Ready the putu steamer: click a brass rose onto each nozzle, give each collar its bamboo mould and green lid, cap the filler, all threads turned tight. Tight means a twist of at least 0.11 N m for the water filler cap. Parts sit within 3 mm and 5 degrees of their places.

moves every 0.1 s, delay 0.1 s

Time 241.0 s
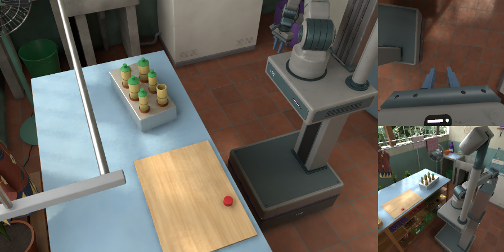C548 R620805665488599493445500583028e627667633

R483500494 B481500501
R483500494e483498500 B481500501
R482500493e483499500 B481500500
R484500493e487498499 B482500500
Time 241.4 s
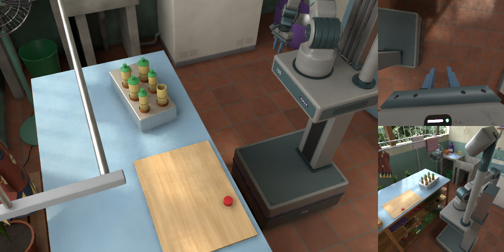C548 R620805665488599493445499583028e629666636

R484500493499500500500e489498499 B482500500
R483500493e488498499 B482500500
R483500494e488498499 B482500500
R483500494e489498499 B482500500
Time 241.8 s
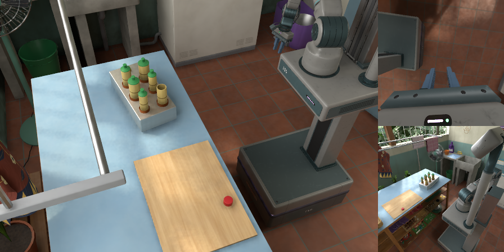C548 R620805665488599492445500583028e631665638

R483499494 B482500500
R484500494 B483500500
R484500494 B483500500
R484500494 B483500500
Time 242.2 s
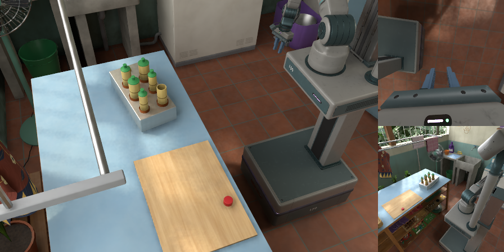C548 R620805665488599492445500583028e633664640

R485499494 B483500500
R486500494 B484500500
R486500494 B485500500
R486500495 B485500500
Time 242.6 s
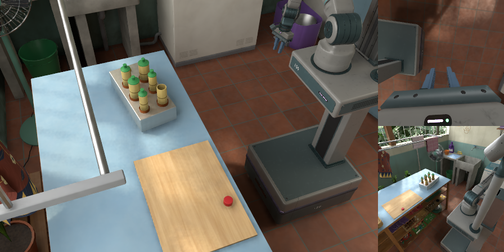C548 R620805665488599492445500583028e635664642

R486500495 B485500500
R486500495 B485500500
R487500495 B486500500
R487500495 B487500499
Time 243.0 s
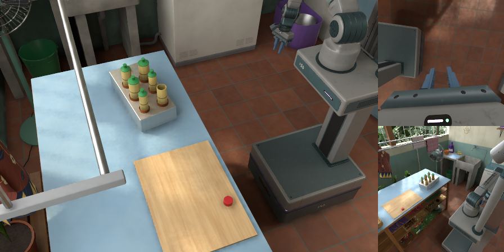C548 R620805665488599492445500583028e637664643

R488500495 B487500499
R488500496 B488500499
R489499496 B488500500
R489500496 B489500500
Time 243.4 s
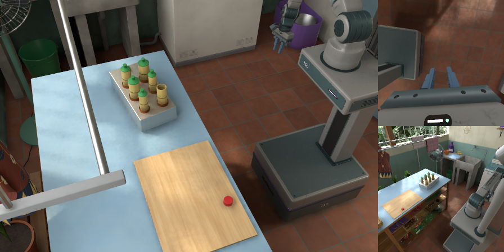C548 R620805665488599492445500583028e638664644

R490500496 B489500500
R491500496500500499500 B490500500
R491500496 B490500500
R491500497 B491500500
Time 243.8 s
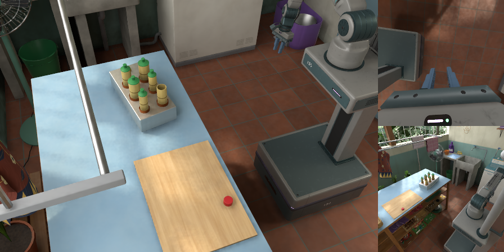C548 R620805665488599492445500583028e639663645

R493500497 B491500500
R493500497 B492500500
R493500497 B493500500
R494500498 B494500499
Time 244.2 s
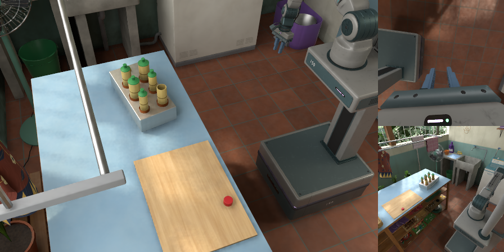C548 R620805665489599492445500583028e639663645

R495500499 B494500499
R496500499 B494500499
R496500498 B495500500
R496500498 B496500500
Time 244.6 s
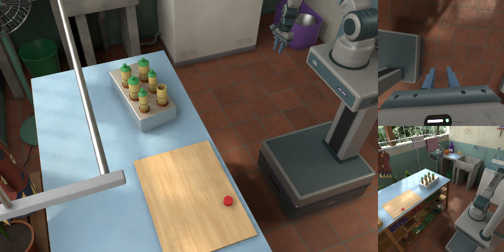C548 R620805665489599492445500583028e640663646

R496499498 B497500500
R497499499
B498500500
R499500499
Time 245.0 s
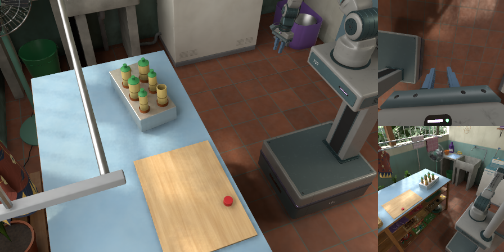C548 R620804665489599492445500583028e640663646

hold
hold
hold
R500501500
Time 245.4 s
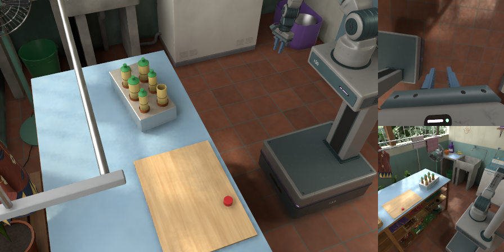C548 R620805665489599492445500583028e640663646

R500503500
R500506500e500506500
R500510500e500510499
R500513500e500513499
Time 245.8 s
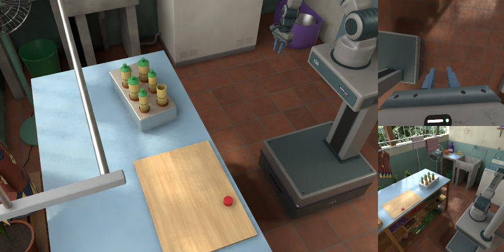C548 R620806665489599492445500583028e640664646

R500516500e500516500
R500519500e500519500
R500523500e500523501
R500525500e500525502
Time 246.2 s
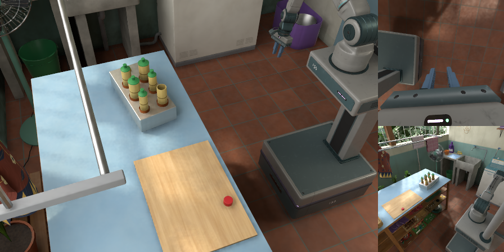C548 R620813665489599492445500583028e640671646

R500523500e500523501
R500523500e500523500
R500523500e500523500
R500522500e500522500
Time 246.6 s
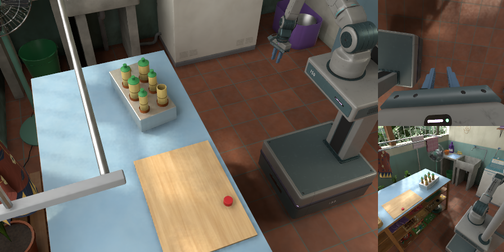C548 R620822665489599492445500583028e640681646

R500521500e501521500
R500521500e500521500
R500521500e500521500
R500521500e500521500
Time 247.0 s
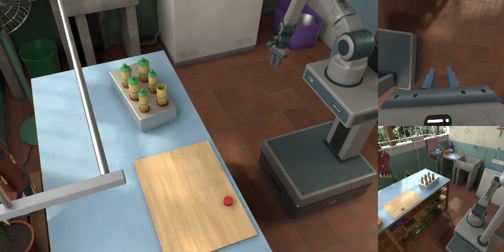C548 R620832665489599492445500583028e640690647

R500521500e500521500
R500520500e500520500
R500520500e500520500
R500520500e500520500
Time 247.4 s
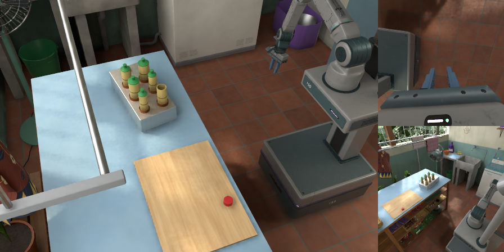C548 R620840665489599492445500583028e640699647

R500520500e500520500
R500518500e500519499
R500521499e500521500
R500520500e500520500
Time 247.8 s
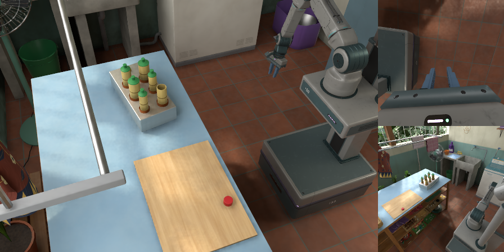C548 R620848665489599492445500583028e640707646

R500520500e500520500
R500520500e500520500
R500521499e500521500
R500521500e500521500
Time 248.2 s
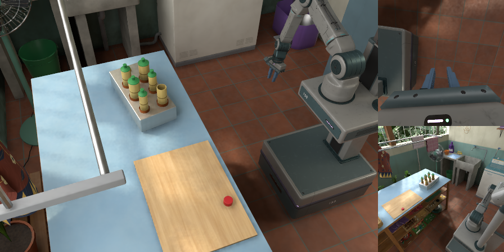C548 R620857665489599492445500583028e640715647

R500520500e500521500
R500520500e500520500
R500520500e500520500
R500520500e500521500
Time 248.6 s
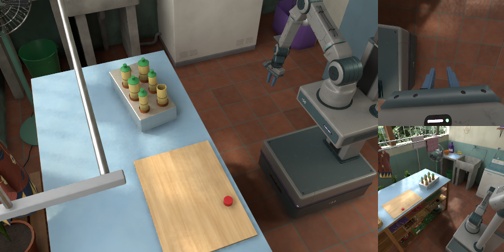C548 R620865665489599492445500583028e640724647

R500520500e500520500
R500520500e500520500
R500519500e500520500
R500520500e500520500
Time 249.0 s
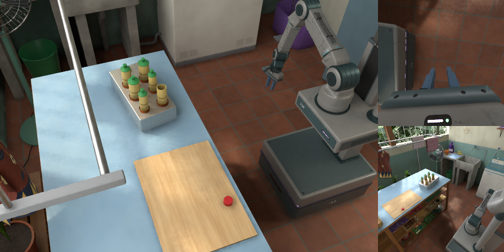C548 R620874665489599492445500583028e640732647

R500520500e500520500
R500521500e500521500
R500520500e500520499
R500522500e500522500
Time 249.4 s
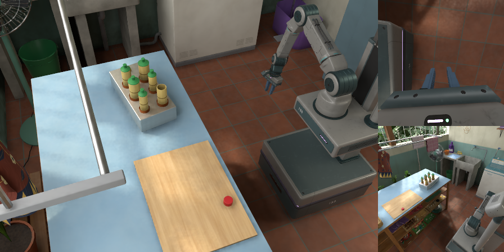C548 R620882665489599492445500583028e640741647

R500521500e500521500
R500521500e500521500
R500520500e500521500
R500521500e500521500
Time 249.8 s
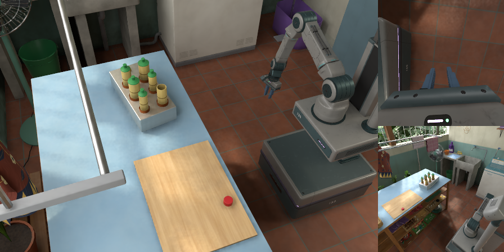C548 R620891665489599492445500583028e640749646

R500521500e500521500
R500520500e500521500
R500518500e500518499
R500514500e500515498
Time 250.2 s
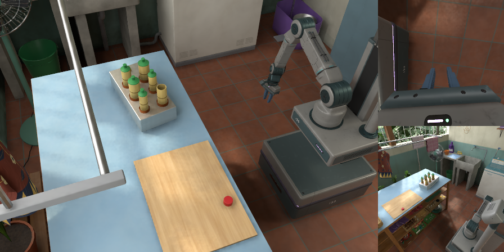C548 R620899665489599492445500583028e640758646

R500511500e500512498
R500508500e500508499
hold
hold
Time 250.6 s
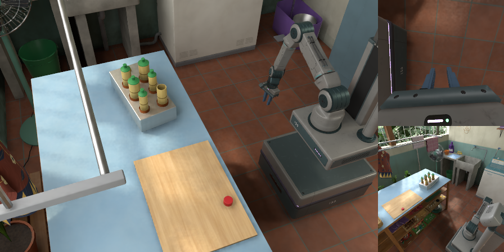C548 R620904665489599492445500583028e640763646

hold
hold
hold
R492508494499499502500
R483515487497499504500
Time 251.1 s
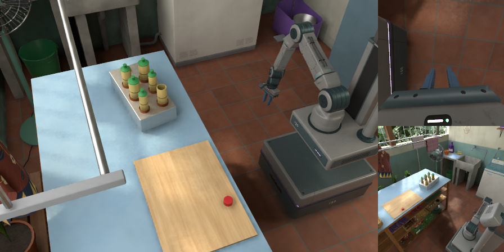C548 R620904665489599492445500583028e640763646

R473524480496498506500
R467528476495497508500
R464532473494497509500
R464532473494497509500
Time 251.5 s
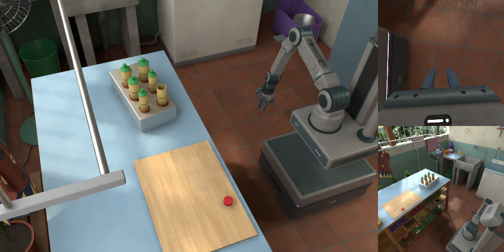C548 R610913658482597486442500582028e641772649

R464532473494497509500
R464531474494497509500
R464531474494498509500
R463531473494498509500
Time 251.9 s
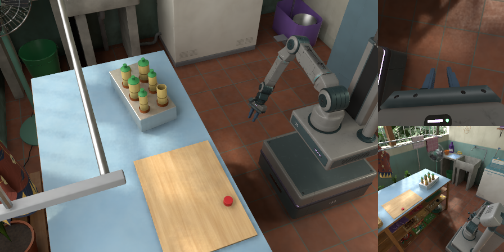C548 R596926646471593477439501579028e642790653

R464531473493497509500
R464531473493497509500
R465531473494497508500e491549491
R465531473494497508500e489549487
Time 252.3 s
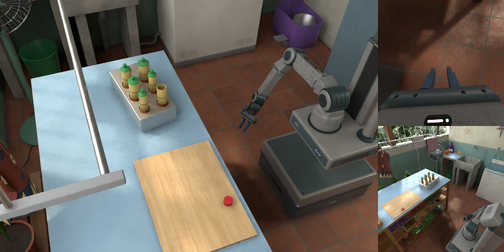C548 R581939635461586466435501576028e641810653

R464531473493498508500e488550483
R465531473493498508500
R465531473493498508500
R466530475494497508500
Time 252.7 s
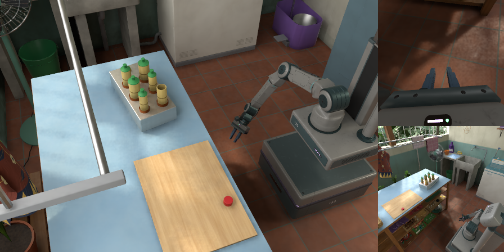C548 R566952624454578457432501574028e636830646

R471525479495498507500
R479519484496499505500
R489510492498500503500
R496504497
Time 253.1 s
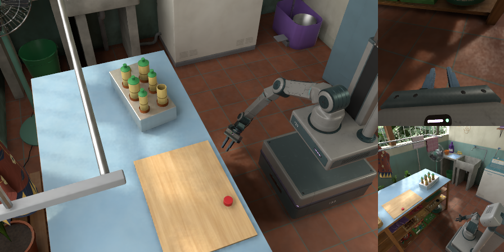C548 R554963615449569449430500571028e630848634

R499500500500500501500
hold
R500500500
R500498500
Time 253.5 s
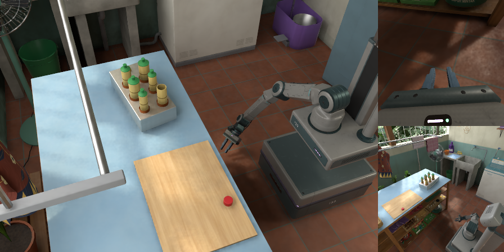C548 R553964614448568448429500571028e630850633

R500487497501501499500
R499474494502502498500
R499459491503503497500
R499450488503503496500
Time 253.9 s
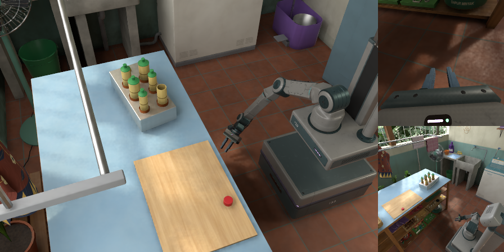C548 R553959613448569450431500572028e631844637

R500444487503503495500
R500444485503503495500
R500444485504503496500
R500445484503503496500
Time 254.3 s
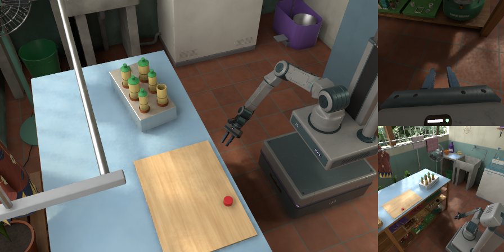C548 R553937608450575456434500575028e631822647

R501445483503504495500
R502446480503503495500
R504447478503503495500
R505449476503503495500
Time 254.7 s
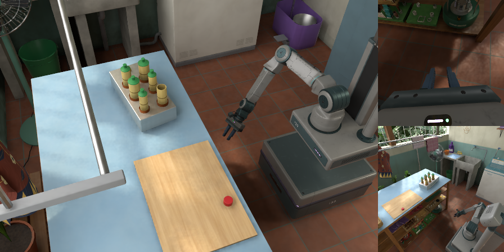C548 R553915601452580463439500579028e628798648

R505449474503504495500e489446485
R506450472503504495500
R508452471503503495500
R508452469503503495500
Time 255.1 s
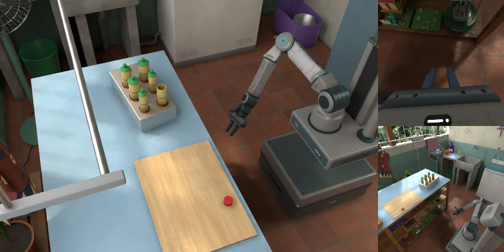C548 R556894591456585470444500583028e623775643

R509453468503503495500
R509454467503503495500e493443460
R510456466503504495500e495444453
R511457465502504495500e497441443
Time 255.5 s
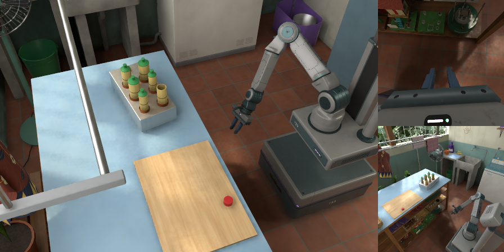C548 R559874578460589476447500585028e619751628

R512457464502503495500e500438429
R512460466503503494500e505441418
R508471474e507457428
R504483483501502498500e506474445
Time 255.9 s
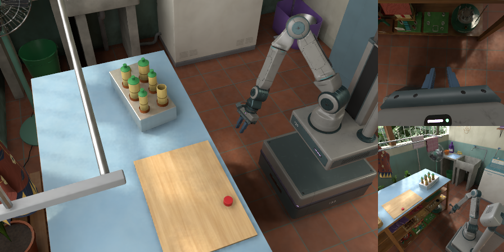C548 R564857564466592481452500588028e620727601

R503492491e502482448
R503491491501501498500e504483443
R502489491e507486449
R504489490501501498500
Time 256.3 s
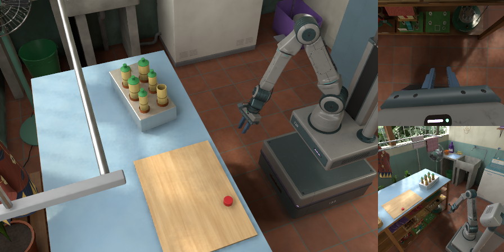C548 R565851558467593483454500589028e622718578

R504489489501502498500
R504489490
R506483485501502498500
R507477479502502497500e526489468
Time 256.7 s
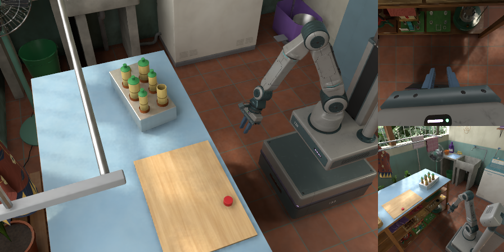C548 R567846554469594484455500589028e627714564

R508472474502502496500e531488472
R509467471502503495500e535488480
R511462466502504495500e538489486
R512460463503504495500
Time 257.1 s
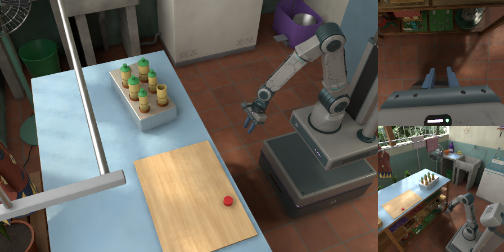C548 R570835544473595487458501591028e639709553

R512460464503504495500
R510465469502504495500
R508472476502503496500
R505485485
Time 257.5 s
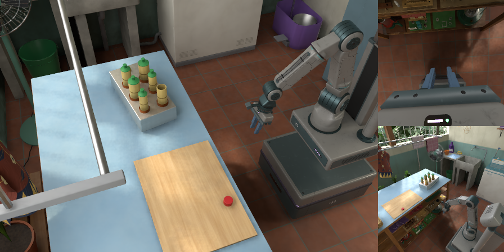C548 R575819530479597492463500593028e653706552

hold
R500500499
R500500500
hold
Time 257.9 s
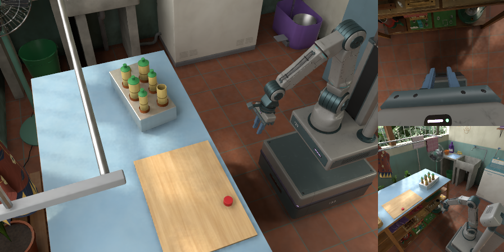C548 R576815526480598493464500593028e654705553

B500500497
B501500491
B501500483
B502500475
R500500501 B503500468
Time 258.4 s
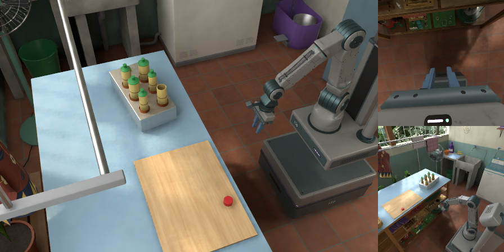C548 R575815528480598493466500594028e654705553

B504500461
B504500454
B504500448
B505500443
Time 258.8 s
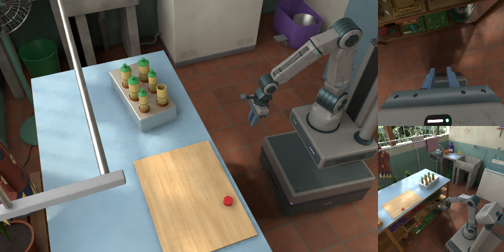C548 R570815539480598495476500597028e651705556

B506500437
R500500501 B506500432
B506500427
B507499423
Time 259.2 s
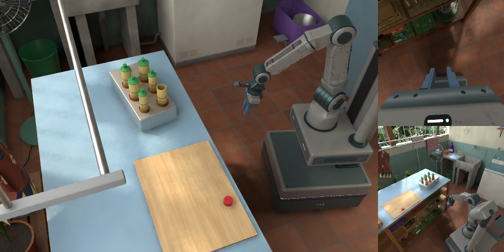C548 R565815559479598499493500600028e648705561

R500500500500501500500 B507499419
B507499415
B507499413
B508499411
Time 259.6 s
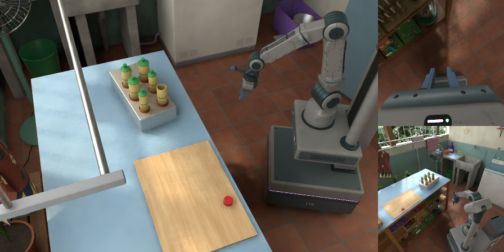C548 R563815585480598504517500599028e644705569

B508499410
B508499409
B508499409
B508499410
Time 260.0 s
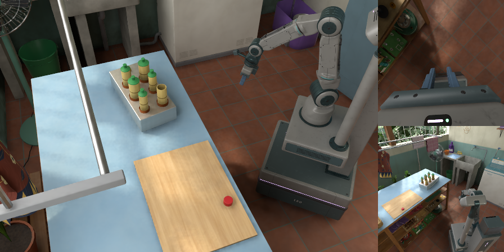C548 R569815614481598509541500591028e643705578

B508499411
B508499413
B507499415
B507499419
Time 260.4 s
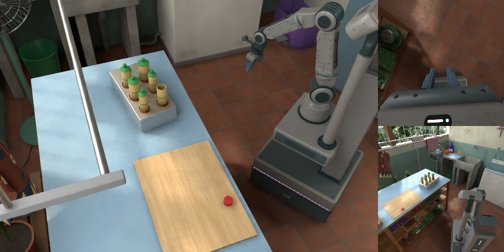C548 R581815641484598513563500578028e643705587

B507499422
B507499427
B506499431
B505499437
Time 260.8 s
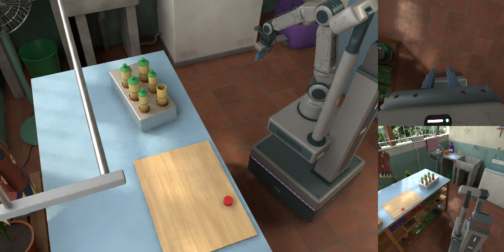C548 R597815661487598516578500562028e646705595

B504499442
B504499448
B504499454
B504499461
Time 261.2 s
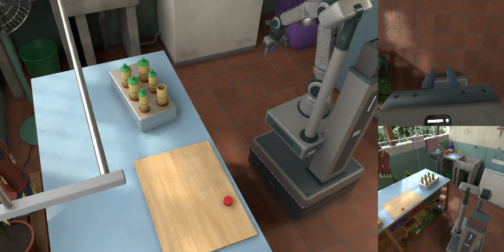C548 R612815674490598518588500548028e649705600

R499500500 B503499468
B502499475
R499499500500499500500 B501499481
B501500489
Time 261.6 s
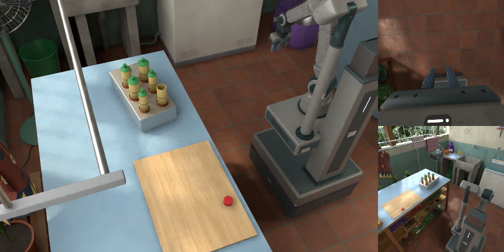C548 R621815680492598519592500539028e651705603

hold
B506499500
B514500500
B524500501
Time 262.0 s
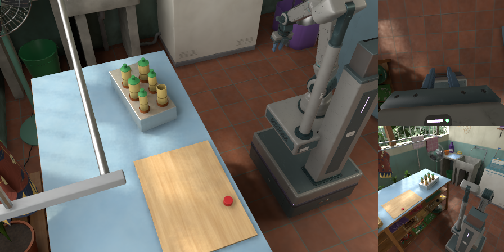C548 R623814682492598519593500538028e652705604

R500501500 B533500504
B542500504
B550500504
B556500504
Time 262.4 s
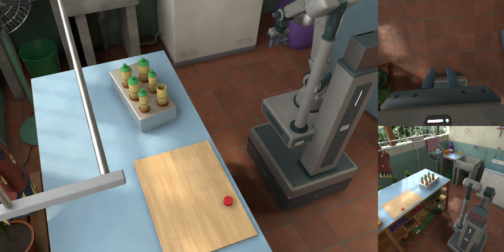C548 R619815694492598519593500537028e647705616

B562500504
B567501503
B571501503
B573501502
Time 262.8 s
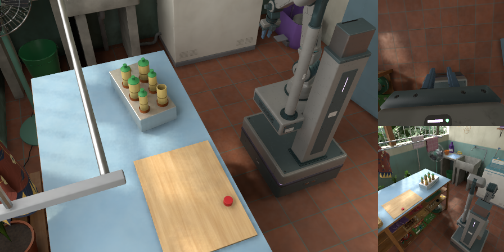C548 R610815717492598519593500537028e638705639

B574501501
B574501500
B573501500
B571500499
